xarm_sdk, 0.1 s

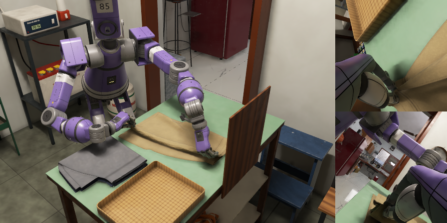R 388 -14 857, -31 61 -73, -34 65 68, 0, tips 15 36 125, 21 51 126, 8 52 127, -13 47 121. L 741 242 846, 5 61 -79, -74 56 38, 0, tips 17 -40 125, 22 -55 127, 2 -50 127, -12 -47 122. Base. Camera 1665 -358 1766, -77 33 -54, 41 91 -2
right.set_servo_cartesian([387.6, -14.1, 856.9, 137.0, 0.3, -152.7])
right.set_gripper_position(0)
right.move_thumb(15.0, 36.3, 124.8)
right.move_index(20.9, 50.6, 125.7)
right.move_middle(7.8, 51.6, 127.5)
right.move_ring(-12.6, 47.1, 121.4)
left.set_servo_cartesian([740.8, 241.9, 846.0, 154.3, 28.2, -139.8])
left.set_gripper_position(0)
left.move_thumb(16.6, -40.3, 125.0)
left.move_index(22.1, -54.9, 126.6)
left.move_middle(2.5, -49.5, 126.5)
left.move_ring(-12.3, -47.3, 121.8)
base.move(0.0, 0.0, 0.0)

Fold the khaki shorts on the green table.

right.set_servo_cartesian([390.8, -22.4, 848.2, 135.2, 0.2, -152.2])
right.move_thumb(19.8, 72.9, 106.6)
right.move_index(18.6, 26.7, 114.1)
right.move_middle(4.7, 37.1, 119.3)
right.move_ring(-12.4, 47.4, 122.0)
left.set_servo_cartesian([742.1, 238.0, 840.1, 153.6, 28.4, -140.1])
left.move_thumb(20.3, -77.7, 104.6)
left.move_index(18.8, -30.6, 115.0)
left.move_middle(5.4, -36.1, 118.6)
